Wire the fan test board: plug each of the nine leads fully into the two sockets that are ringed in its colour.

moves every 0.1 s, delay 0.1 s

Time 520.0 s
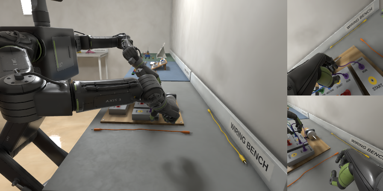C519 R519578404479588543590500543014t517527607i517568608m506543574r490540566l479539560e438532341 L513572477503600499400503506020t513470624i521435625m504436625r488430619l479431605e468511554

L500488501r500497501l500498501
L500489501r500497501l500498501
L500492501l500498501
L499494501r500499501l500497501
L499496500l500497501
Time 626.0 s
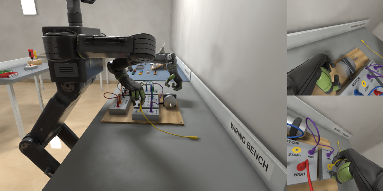C519 R494584460510599489583486446021t515528624i524565624m505565624r490540566l479539559e503512417 L544581512446566448416461538014t517473607i517432608m506456574r490460566l479461560e484537583

R504501494
R505500494i498513503m503510504
R507498493
R509495491m504510504
R509494491m504511503
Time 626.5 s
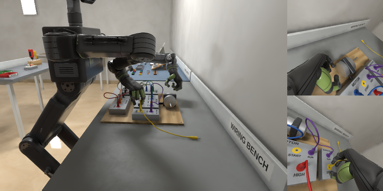C519 R495583459509599489583487446020t515528624i524563625m505565626r490540566l479539559e503512416 L544581512446566448416461538014t517473607i517432608m506456574r490460566l479461560e484537583

R509494492499501498500i497515502e500490496
R502497497500500499500i500494499m499496498
Ri500489498m498491497
Ri502489498
hold
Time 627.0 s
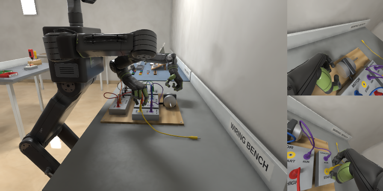C519 R498582457510599489582485445025t515528624i522569626m507568626r490540566l479539559e502509414 L545581511446566448416461538014t517473607i517432608m506456574r490460566l479461560e484537584

hold
Rm500499500
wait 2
R499499499
hold
R499498499
R499497500
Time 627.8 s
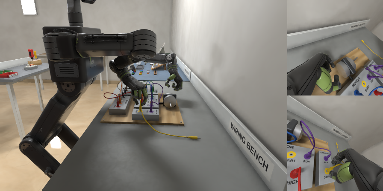C519 R498582457510599489582485445022t515528624i524565625m507565626r490540566l479539559e502509414 L545581511446566448416461538014t517473607i517432608m506456574r490460566l479461560e484537584

R499497500
hold
hold
hold
Rt500505500i500495500m500494500
hold
